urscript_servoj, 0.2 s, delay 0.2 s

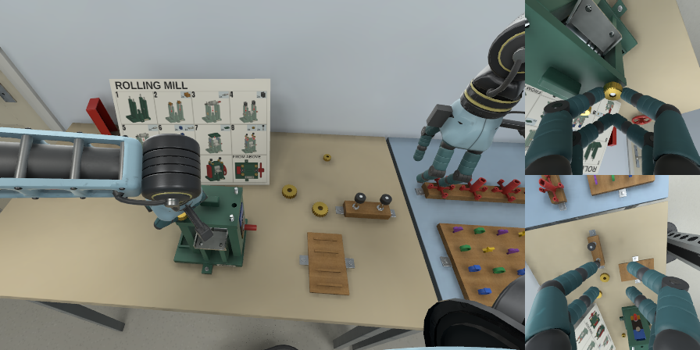R joints 137 101 -119 126 -86 108 58, 331 -401 1129, 1 1 -100, -86 50 0, 36, tips 19 -26 131, 19 26 131, -19 26 131, -19 -26 131. L joints 106 23 -110 119 -106 84 -147, 432 65 1051, 40 18 -90, -43 90 -1, 16, tips 18 16 129, 19 -16 130, -19 -4 126, -19 5 126. Torso joints 793. Base. Camera 125 -23 1487, 60 -17 -78, -28 -96 0
servoj([2.3842, 1.7655, -2.0712, 2.2055, -1.5061, 1.8885, 1.0156]) # right
rq_move(174) # right
set_thumb([0.019, -0.026, 0.131]) # right
set_index([0.019, 0.026, 0.131]) # right
set_middle([-0.019, 0.026, 0.131]) # right
set_ring([-0.019, -0.026, 0.131]) # right
servoj([1.8538, 0.3959, -1.9212, 2.0724, -1.8543, 1.4635, -2.5666]) # left
rq_move(219) # left
set_thumb([0.018, 0.016, 0.129]) # left
set_index([0.019, -0.016, 0.130]) # left
set_middle([-0.019, -0.004, 0.126]) # left
set_ring([-0.019, 0.005, 0.126]) # left
set_torso([0.793])
set_base([0.000, 0.000, 0.0000])

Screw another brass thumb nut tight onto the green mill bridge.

servoj([2.3838, 1.7670, -2.0710, 2.2051, -1.5078, 1.8889, 1.0135]) # right
servoj([1.8712, 0.4718, -1.9390, 2.1506, -1.9258, 1.3569, -2.8080]) # left
rq_move(197) # left
set_thumb([0.018, 0.022, 0.130]) # left
set_index([0.019, -0.022, 0.131]) # left
set_middle([-0.019, -0.010, 0.127]) # left
set_ring([-0.019, 0.010, 0.127]) # left
